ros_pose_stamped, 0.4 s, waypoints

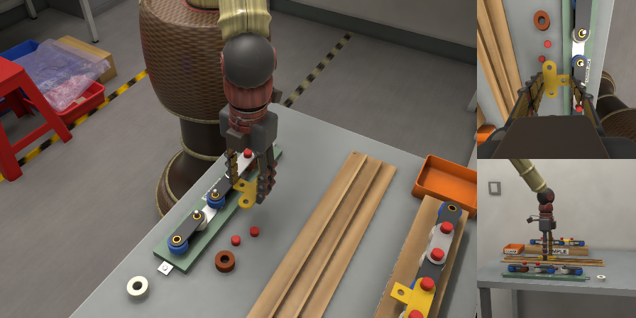R 345 -532 872, 1 0 -100, -98 19 -1, 57. Base. Camera 531 -1027 1481, -27 64 -72, 93 37 -1
pose: {position: {x: 0.3445, y: -0.5322, z: 0.8719}, orientation: {x: -0.635, y: 0.772, z: -0.002, w: 0.003}}
gripper: {position: 0.0573}
base: {forward: 0.0000, left: 0.0000, turn_left: 0.000}

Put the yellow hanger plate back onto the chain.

pose: {position: {x: 0.2770, y: -0.5730, z: 0.8901}, orientation: {x: -0.638, y: 0.770, z: 0.000, w: -0.001}}
gripper: {position: 0.0458}
